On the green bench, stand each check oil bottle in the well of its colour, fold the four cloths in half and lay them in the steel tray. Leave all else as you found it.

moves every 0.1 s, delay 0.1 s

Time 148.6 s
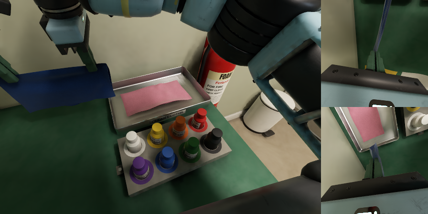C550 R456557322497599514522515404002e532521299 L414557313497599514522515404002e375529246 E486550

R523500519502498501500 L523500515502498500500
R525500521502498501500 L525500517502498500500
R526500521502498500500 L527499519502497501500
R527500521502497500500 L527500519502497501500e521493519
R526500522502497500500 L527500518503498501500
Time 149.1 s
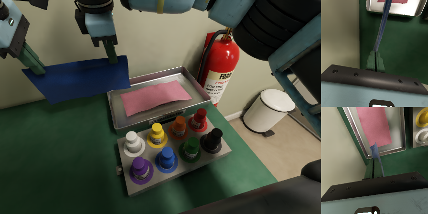C550 R469557333495598518526518405002e546522304 L428557322495598517526518405002e385527256 E486550

R526500521502498501500 L526499518503498501500
R526500521503498501500 L526500517503497500500
R526500521503497501500 L527500518503497500500
R526501521502497500500 L527501518503497501500
R526502520502498500500 L527502517502498501500
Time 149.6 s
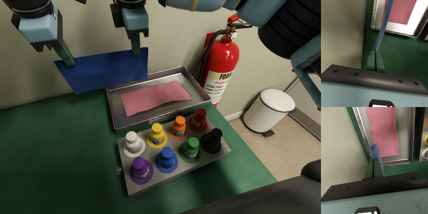C550 R483558344493597522531523408002e558523306 L442557331493597522531523408002e398526265 E486550

R527504519 L527503516502498501500
R528505518501499501500 L527504516e527496513
R528506518501498501500 L528506516501499500500
R528506517 L528506515501499500500
R526506515501499500500 L526506514
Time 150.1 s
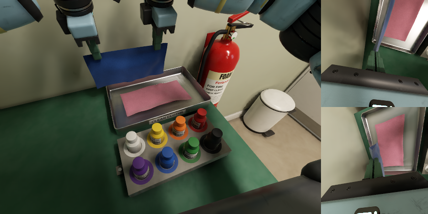C550 R497560354491597523533525409002e570526306 L458559340492597523533525409002e413525272 E486550

R523505513 L523505512501499500500
R518504510 L517504509501499500500
R513503508500499499500 L512503507
R508502505 L507502505
R504501503 L504501502
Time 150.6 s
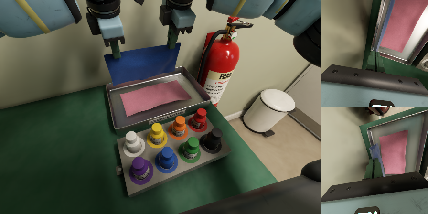C550 R507562360491597524535525410002e576528306 L468561345491597524534526410002e422526275 E486550

hold
L500500500500499500500
hold
hold
R501501500 L500501500
